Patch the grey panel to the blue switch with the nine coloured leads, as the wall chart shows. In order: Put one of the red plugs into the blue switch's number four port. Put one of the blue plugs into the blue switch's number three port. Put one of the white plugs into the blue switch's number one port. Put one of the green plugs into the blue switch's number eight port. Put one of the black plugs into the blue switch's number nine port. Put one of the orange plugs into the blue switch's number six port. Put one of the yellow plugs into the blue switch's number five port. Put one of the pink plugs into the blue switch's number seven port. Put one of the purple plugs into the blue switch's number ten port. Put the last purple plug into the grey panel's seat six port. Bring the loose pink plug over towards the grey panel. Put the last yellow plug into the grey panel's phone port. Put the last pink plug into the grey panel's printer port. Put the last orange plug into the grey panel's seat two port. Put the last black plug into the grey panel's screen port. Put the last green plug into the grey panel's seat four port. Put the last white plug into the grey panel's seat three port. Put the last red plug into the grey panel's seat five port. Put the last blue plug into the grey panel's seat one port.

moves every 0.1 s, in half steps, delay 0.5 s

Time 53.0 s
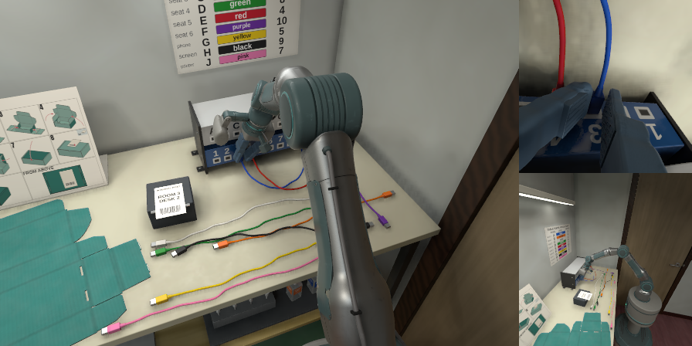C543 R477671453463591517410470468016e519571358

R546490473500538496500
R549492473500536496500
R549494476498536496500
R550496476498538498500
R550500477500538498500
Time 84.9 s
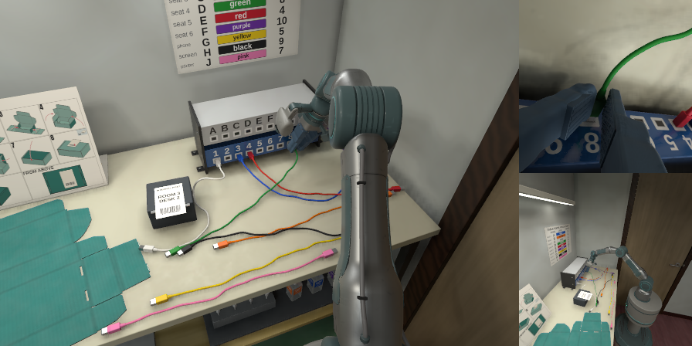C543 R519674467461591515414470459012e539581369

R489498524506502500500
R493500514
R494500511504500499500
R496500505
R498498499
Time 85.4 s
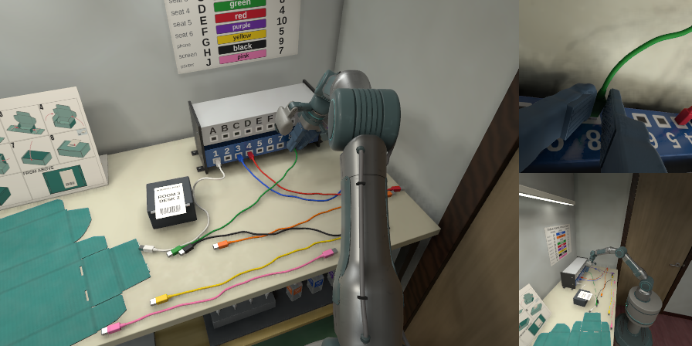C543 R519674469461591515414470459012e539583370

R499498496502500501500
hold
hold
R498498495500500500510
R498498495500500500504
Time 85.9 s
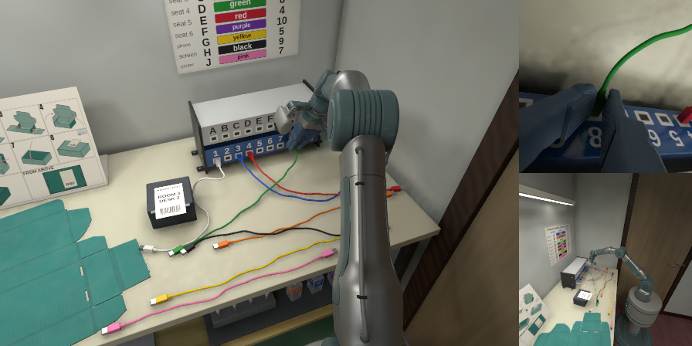C543 R519673470461591515414470459012e539583371

R498490495
R500476494
R509462486499504497500
R523456472497512497500
R529458459495522496522
R531468449492530493500
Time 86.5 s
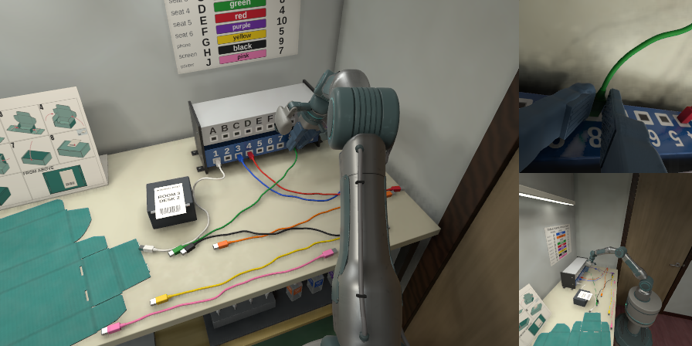C543 R519673470461591516414470459013e539582370

R530478444489536493500
R530484443489538494500
R530488444489538494500
R530492442486536493500
R530494440486536494500
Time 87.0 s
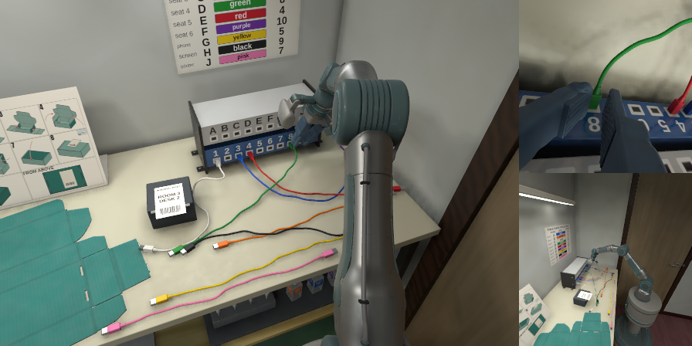C543 R523665464464592517410471467016e540575363

R532496440488536495500
R533500441488536498500
R533502440487536498500
R533502439487536497500
R532502438487536498500
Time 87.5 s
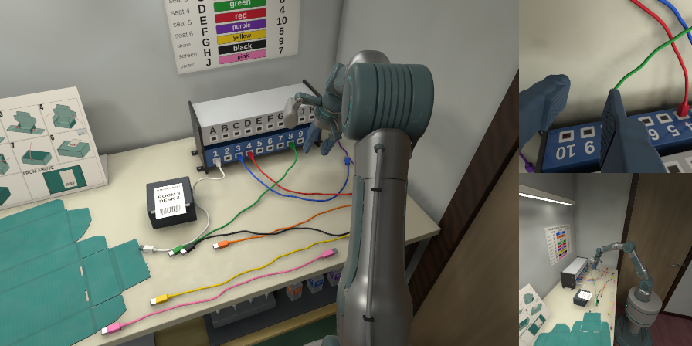C543 R531662450476595518403475502038e540563351

R531504439485536500500
R533504441485536501500
R533504441487536501500
R531502440488536503500
R530502438488536504500
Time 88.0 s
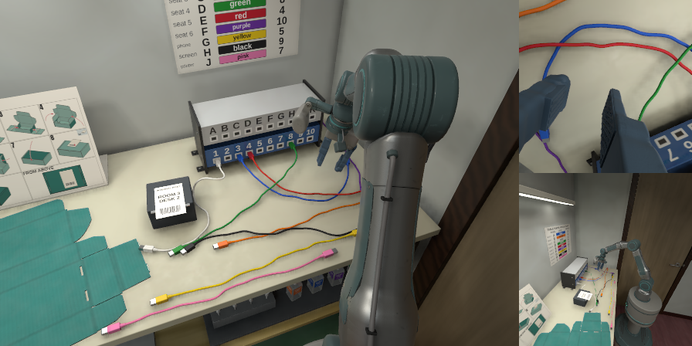C543 R540662435484598514409480537038e540557341

R531504439487536504500
R530506440487536504500
R530508442488536505500
R528510441488534506500
R527510442489534507500
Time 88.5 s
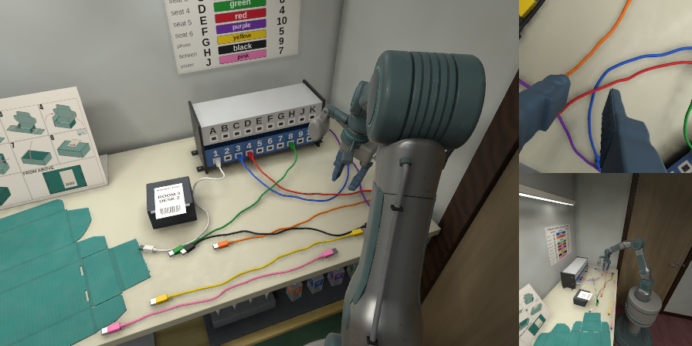C543 R549664419486599507427485567038e543553334

R529512443491534509500
R528514444492534507500
R522514455493528506500
R514510467494520505500
R507506481495512503500
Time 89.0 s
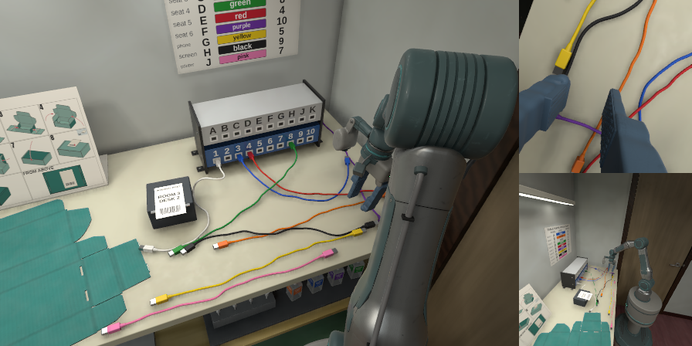C543 R557666404482598502454490588038e546550327

R502500490
hold
hold
hold
R502502502503498494483
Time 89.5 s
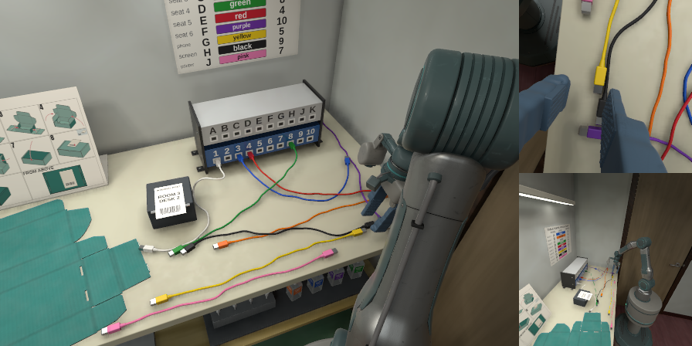C543 R564670391476597501480494598038e549549323

R503508507506496489500
R502514513510494482500
R503520515514494474500
R502522517515494471500
R504522517515492473500
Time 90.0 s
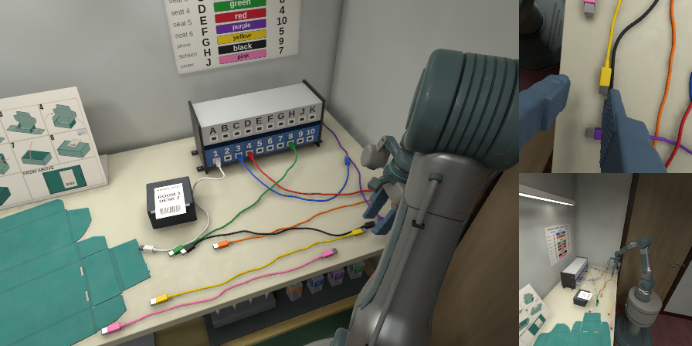C543 R564671390475597500482495598038e549549323

R502522515514492479500
R501524511510496484500
R501522502507498491500
R501518496
R503510488501500498500
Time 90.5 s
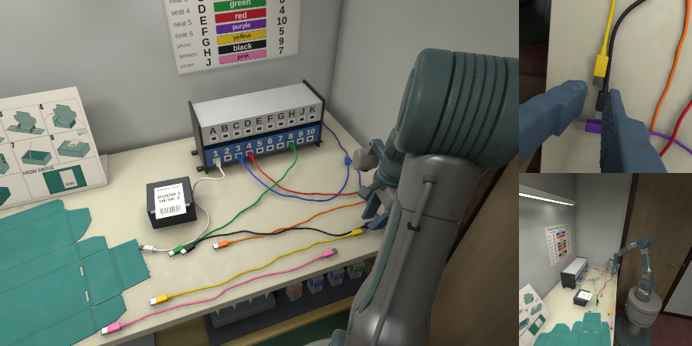C543 R565675394493599508476490597021e546548322

R504502487501500496500
R501500488503502488500
R500502494505504483500
R498504499506504481500
R500502500505502483500
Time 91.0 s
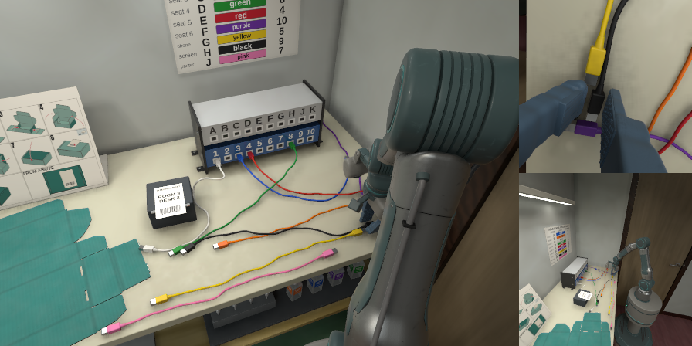C543 R566682397504599516471486595021e545549324

R501500498504502485500
R501500498504502486500
hold
R498502499501500498500
hold
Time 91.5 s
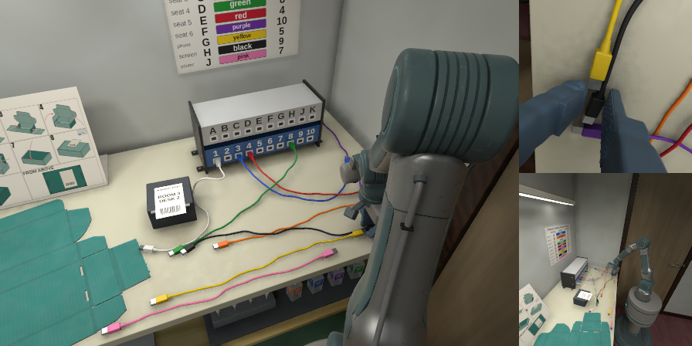C543 R566683395513597518471486595021e542548323

R498502499500500500492
hold
hold
hold
hold
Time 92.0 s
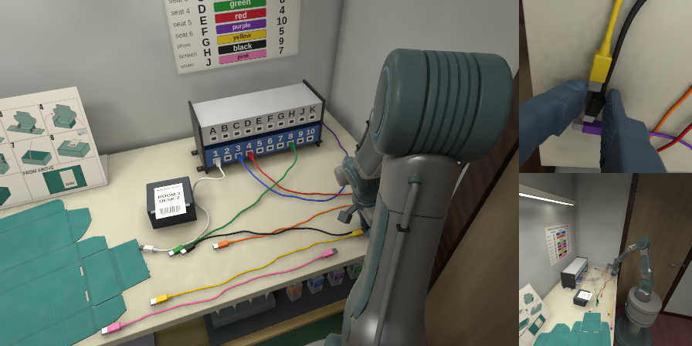C543 R567683395524595521471486595021e540548323

R499502498500500500493
R499502498500500500493
R499504496500500500495
R499502496499500502495
R499494498
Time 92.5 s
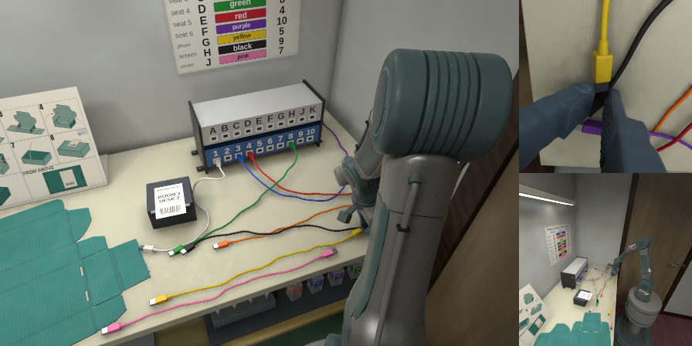C543 R567683395524595521471486595013e540548323

R500476500
R501462498
R501468498
hold
hold
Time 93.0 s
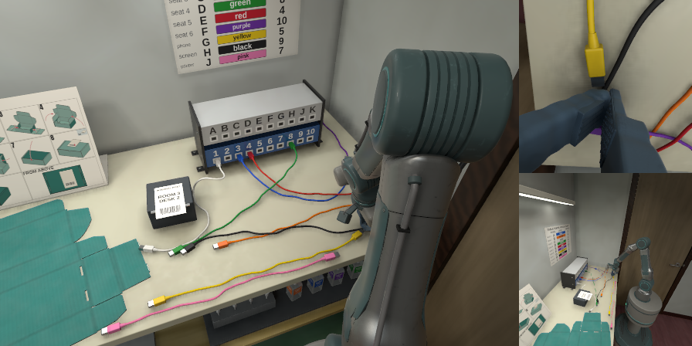C543 R566683395524595521470487595000e540548323

R499498498500500500538
R499496498
hold
hold
hold
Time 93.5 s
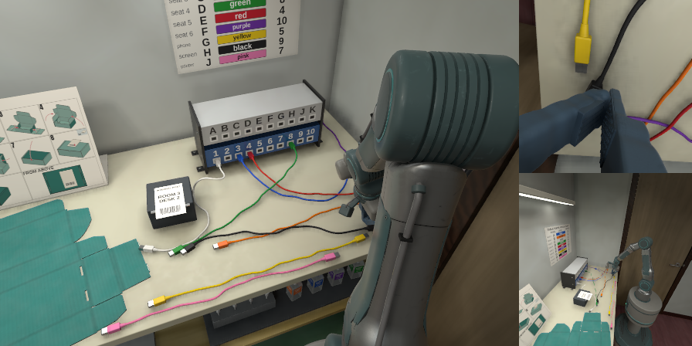C543 R567678395524595521471486595000e540547319

hold
hold
R497490497
R492478498
R488468497
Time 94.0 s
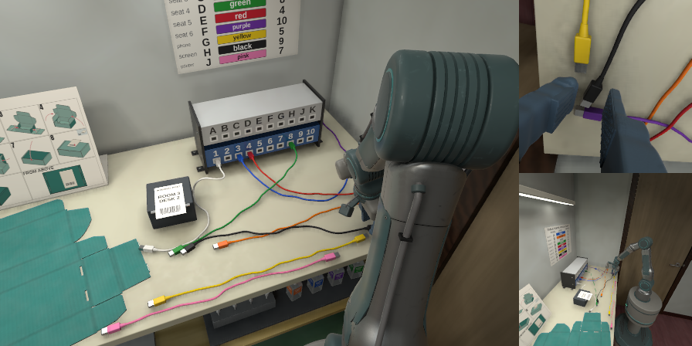C543 R567678395524595521471486595038e539547319

R486464496
R490472497
hold
hold
hold
hold
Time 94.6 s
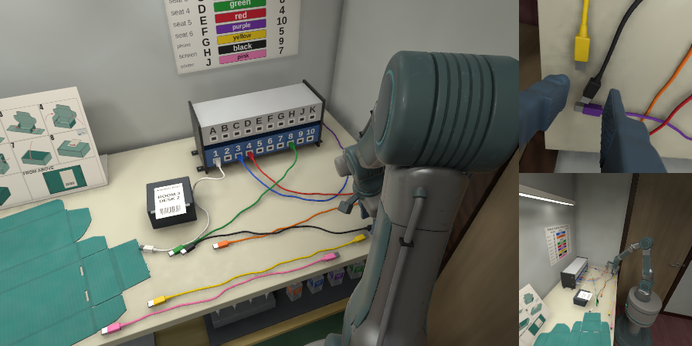C543 R566675395524595521471486595038e539546316

R501504496501506504483
R505510497501510511500
R507520498502516517500
R509526498501520523500
R509532498502520523500
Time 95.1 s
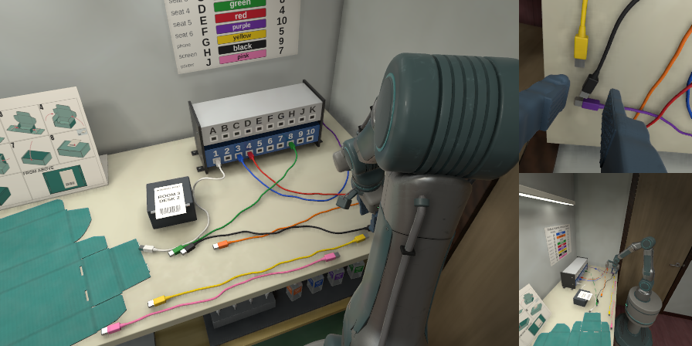C543 R564671395524595521471486595038e538545313

R508530497503516519500
R504528496503510510500
R500524496
R499514490
R499504484500500498500
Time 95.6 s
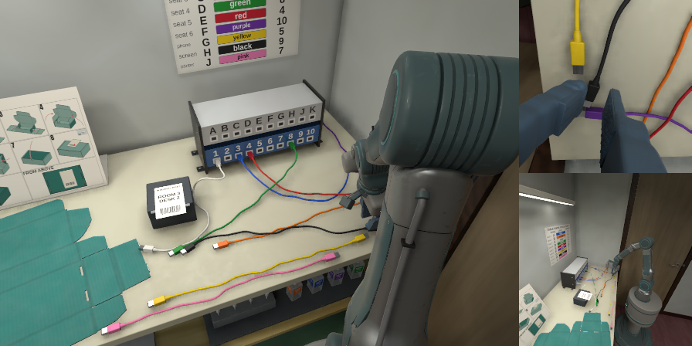C543 R565675395515597519483483597021e540546317

R501504486500502492500
R501506490501504484500
R500508494501504480500
R498508496501504480500
R498510498501504482500
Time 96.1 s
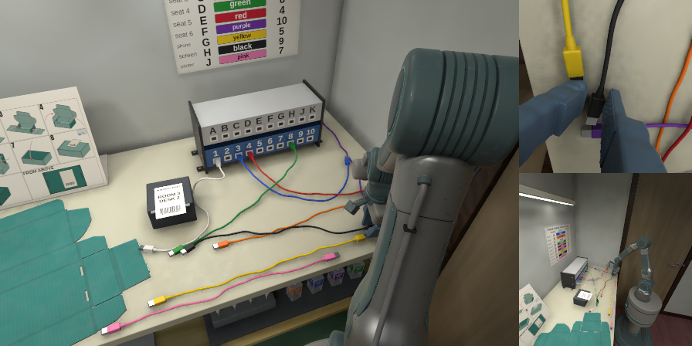C543 R567682394508598520492481598020e544548321

R498512498500502486494
R498514498502502492500
hold
R500510504
R500510504504500498488
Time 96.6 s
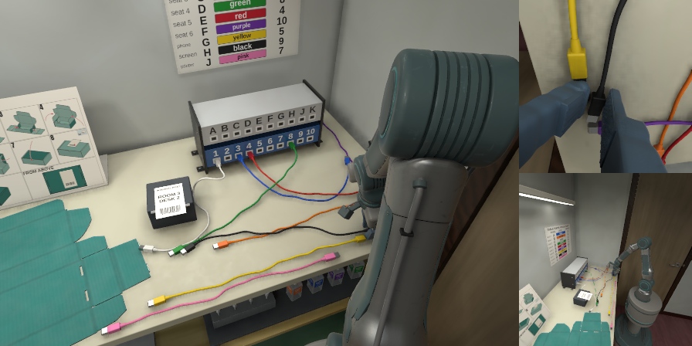C543 R567682393521596520493481598019e541547321

hold
hold
hold
R500504504
R500490502
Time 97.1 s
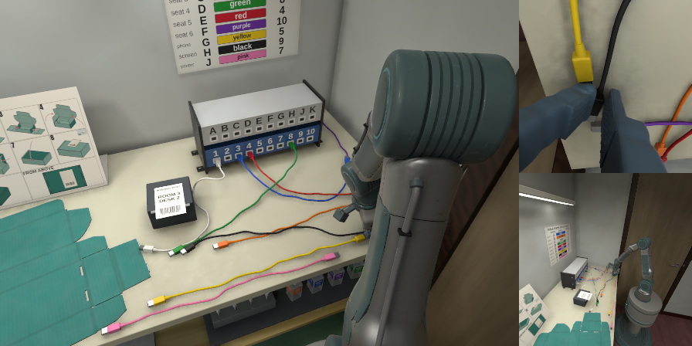C543 R567683392527594519492482598012e540548322

R500472502
R500458498
R498456496
R498472498
hold
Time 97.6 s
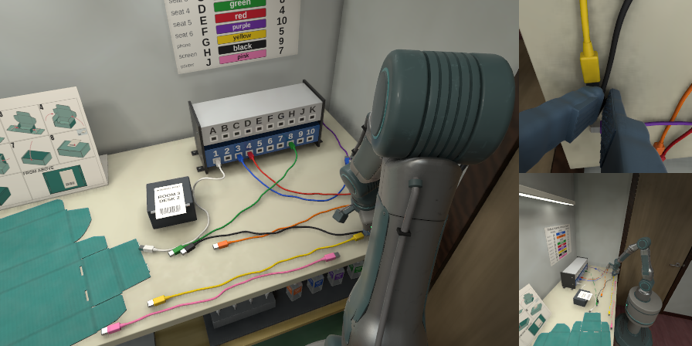C543 R567683392528594520492481598004e540548322

hold
hold
R500498498500500500538
hold
hold
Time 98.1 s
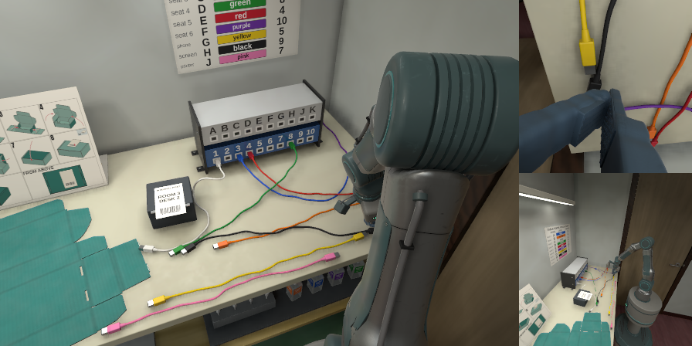C543 R567675393528594521492480598000e538545315

hold
R498496498
R496492498
R492484496
R488478496
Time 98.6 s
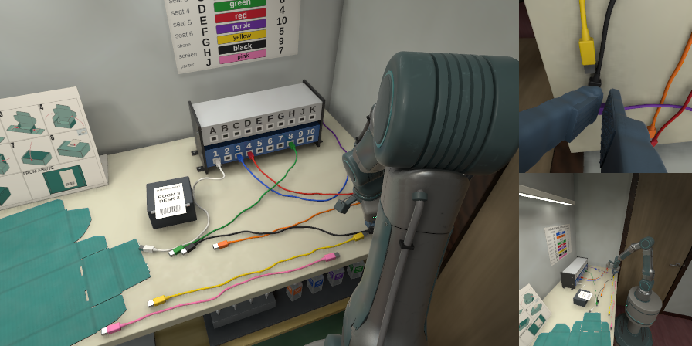C543 R567675393528594521492481598016e538546315

R488478496
R492484498
hold
hold
R504514500500500502483
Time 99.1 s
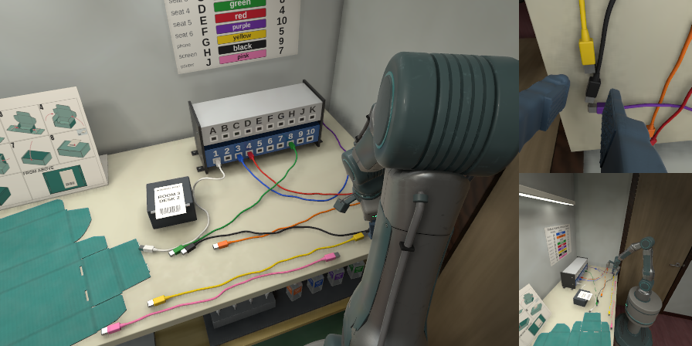C543 R567674393528594521492481598038e538545314

R510530500
R512540500500502502500
R510538500500502502500
R506534500
R502528498
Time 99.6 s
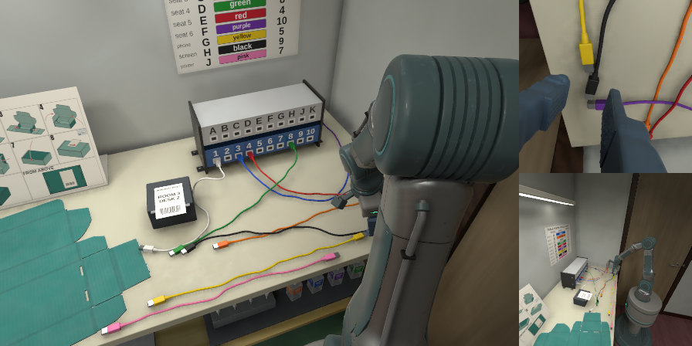C543 R565671393528594521492481598038e537545312

R500520496
R500514494
R500510496500500500492
hold
hold
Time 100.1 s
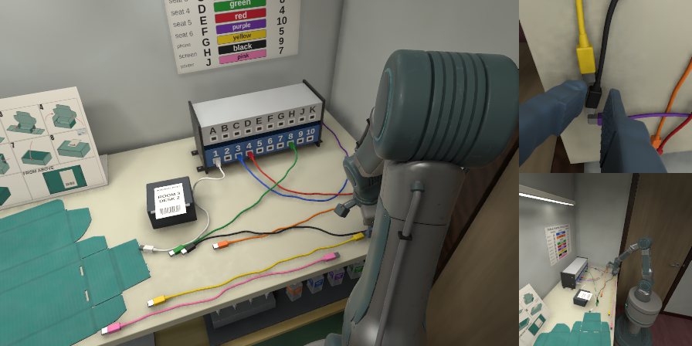C543 R567681393526594520494481598021e540547320

hold
hold
hold
R498506494500500502494
R498506494500500502494
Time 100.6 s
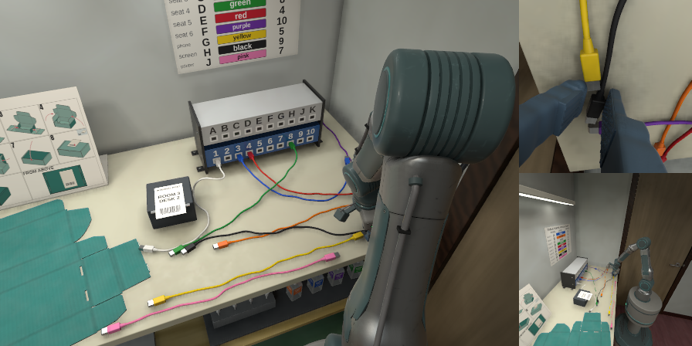C543 R568683393526594521493480598019e540548322

R500506496500500500494
R500496504502500500495
hold
R500494500
hold
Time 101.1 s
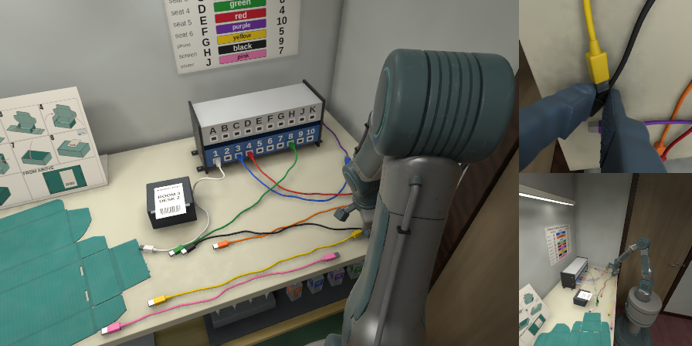C543 R568683393526594520493481598012e540548322

hold
hold
hold
R500498498500500500538
hold
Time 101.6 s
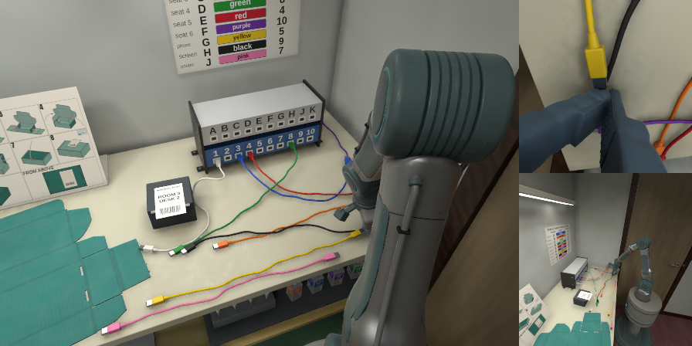C543 R568683393526594521494480598000e540548322

hold
hold
hold
hold
R498496492
R494476488498500500500
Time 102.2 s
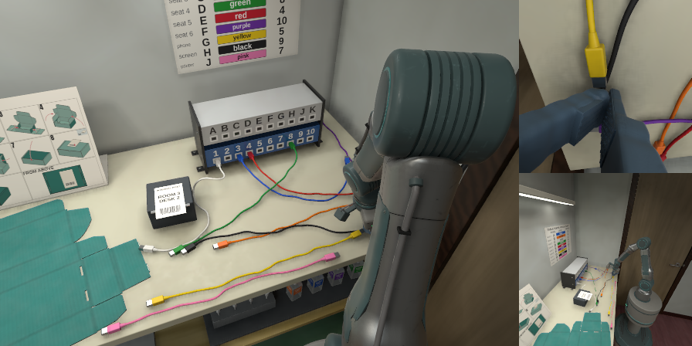C543 R568683393526594521494480598007e540548322

R490454486
R488442486
R488446486
R492466492
hold
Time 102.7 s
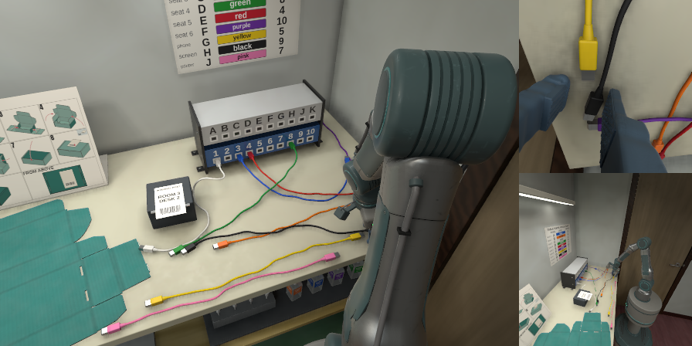C543 R568682393526594520494481598038e540547321

R500500498498500500500
hold
hold
R506512504502504500483
R512528510502508498500
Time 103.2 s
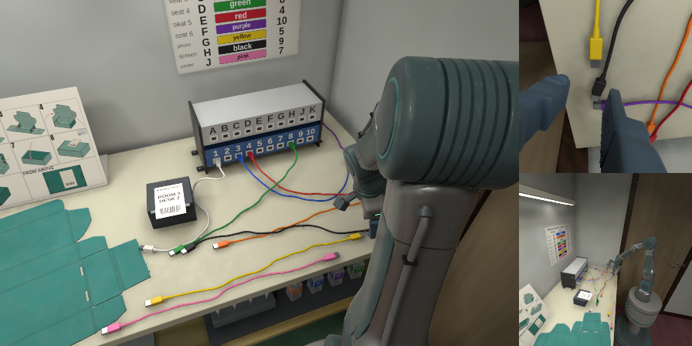C543 R565671390526594521493481598038e537544310

R514540514500510498500
R510540512500510498500
R506534506500508498500
R502526502
R500520498
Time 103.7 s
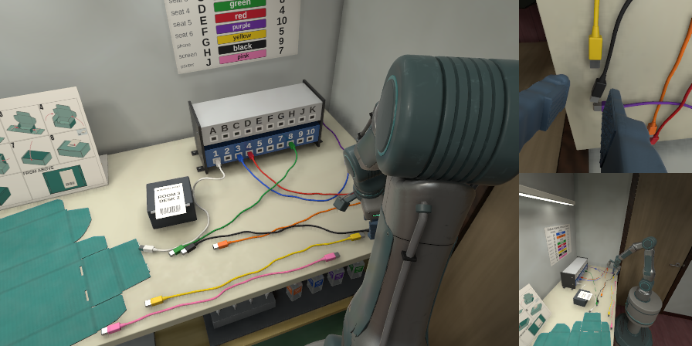C543 R566673391527594520495481598038e538544311

R500514494
R500506494
hold
R500504496500500500492
hold
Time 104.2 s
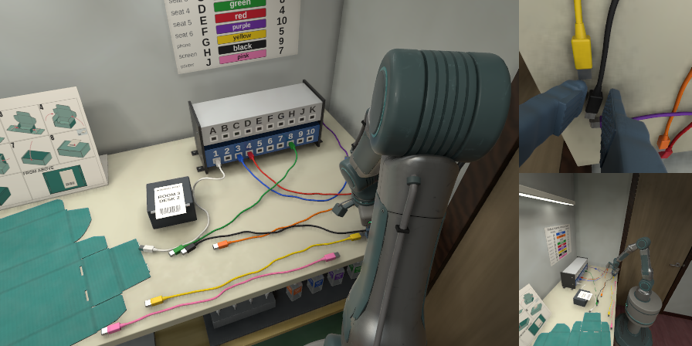C543 R568682394529594518501481598021e540548323

hold
hold
R500504496498500500493
R500504496498500500493
R500504496500500500494
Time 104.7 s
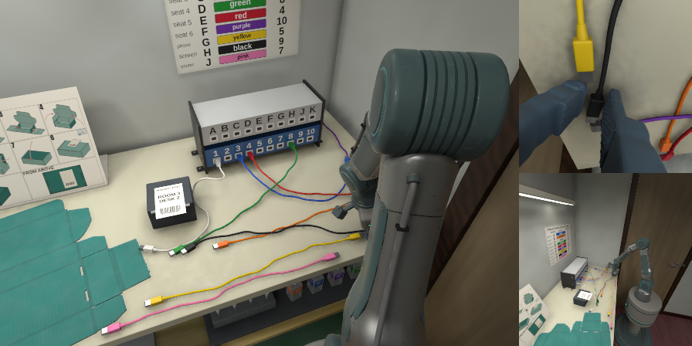C543 R568683393529594519501480598021e540548323

hold
R500496496
R500480496
R500462496
R500454496
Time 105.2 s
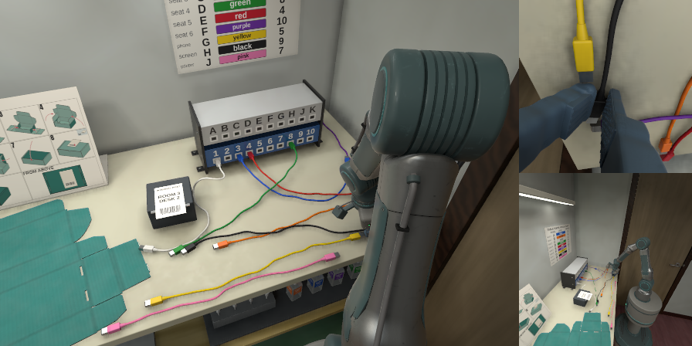C543 R568683393529594518501480598012e540548323

R500464498
R498482500
hold
hold
hold
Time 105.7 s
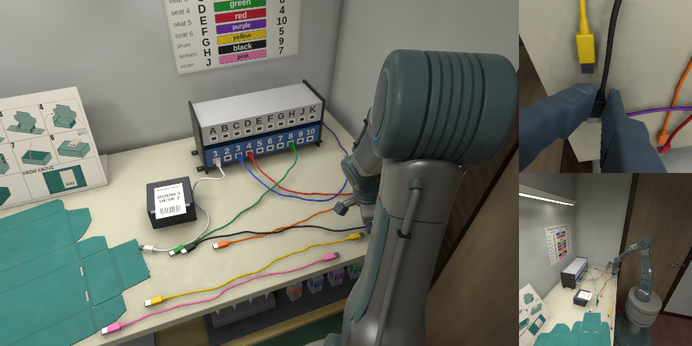C543 R568679393529594518501480598012e539547320

R496490504500494500500
R493480513500488500500
R487470525502478500500
R483462532502468500500
R479458538502464500500
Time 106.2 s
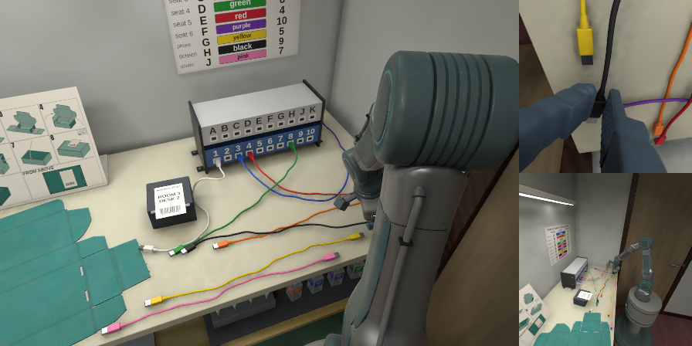C543 R568675393529594518501481598012e539546317

R477460540502464500500
R475464545502462500500
R476468546502462500500
R476472545504462501500
R474476546504462501500
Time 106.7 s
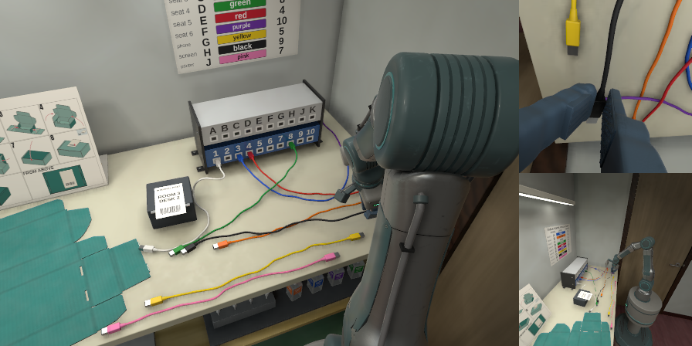C543 R565669399525594524483480596012e538545314

R472482549504462502500
R471486550502462501500
R471492550502462501500
R472494552502462501500
R471498554503462503500
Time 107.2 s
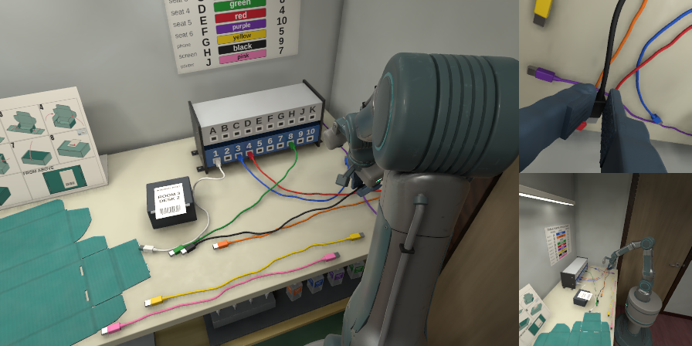C543 R559661411515593533451478585012e538545314

R468498553503462503500
R469500552501462501500
R470502552501462502500
R468502553501462502500
R470500552502462503500
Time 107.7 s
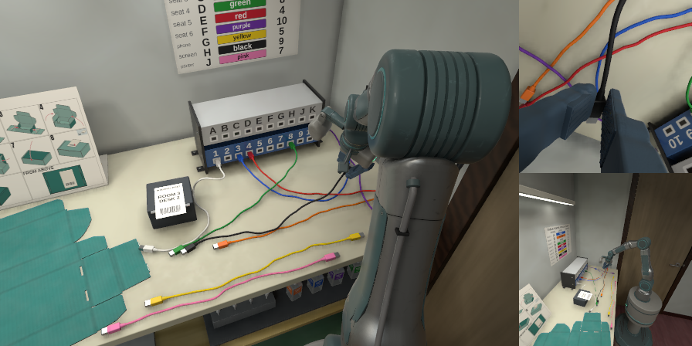C543 R552659425502593536425477563012e539547321

R470502553502462504500
R471506551501462502500
R470510550503464501500
R473514546502464501500
R474518544500462502500
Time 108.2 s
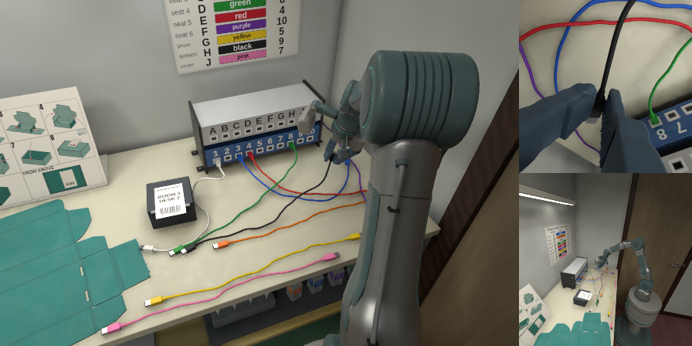C543 R543660440488593535409476533012e540553334

R475522541500462502500
R476528541500464502500
R479532538502464502500
R481530532502470502500
R484524528502478502500
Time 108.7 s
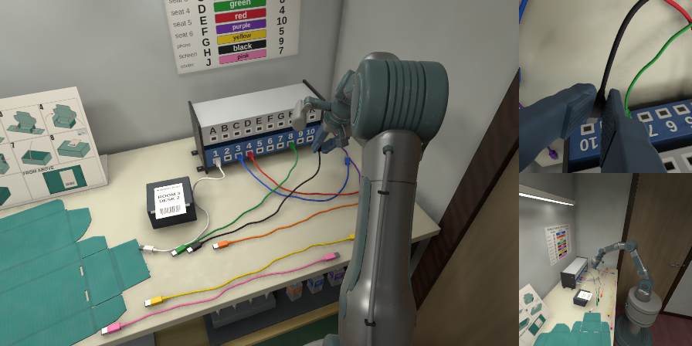C543 R537662452476592530404474504012e542561348

R487516524500486502500
R491510518500494500500
R495504509
R498498501
R499496498
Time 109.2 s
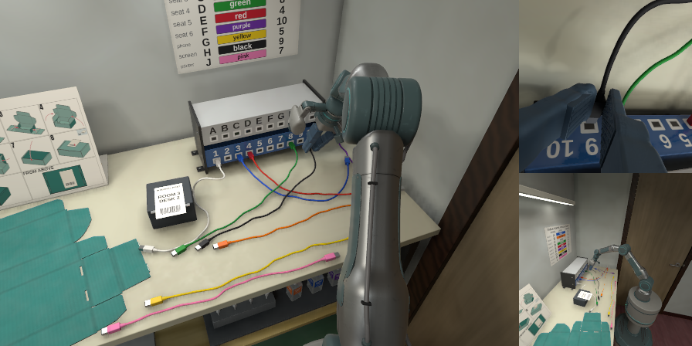C543 R531671464466592519409472471012e543574363

hold
hold
R498496501499498504500
R495496505498496508500
R494498507
R494498507
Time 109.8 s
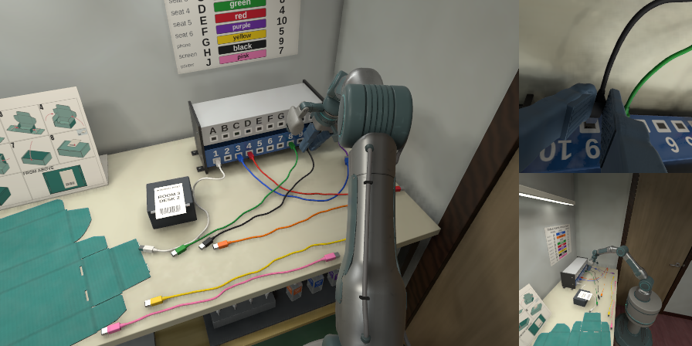C543 R529673468465592518410472467012e543580368

R494496507500500500500
R496496507
hold
R498498501
hold
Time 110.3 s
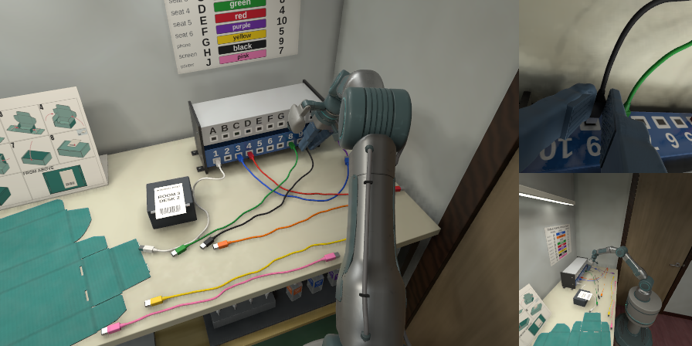C543 R528673469461591516412468466012e544582369

hold
R495498509
R493498517502500501500
R490498522504502501500
R489500524
R491500525
hold
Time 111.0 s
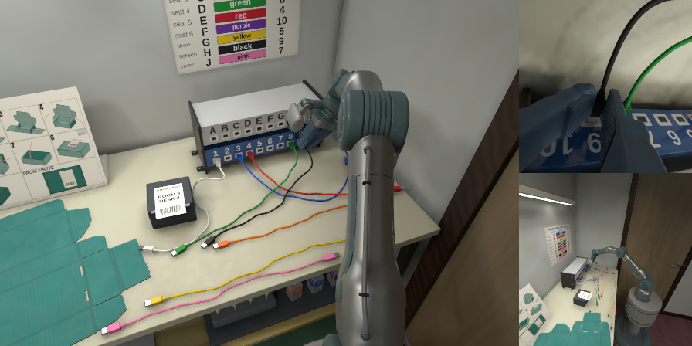C543 R528673470461591516412468466012e544584371

R493500517
R495500511
R496500507504500501500
R497500503
R498500501
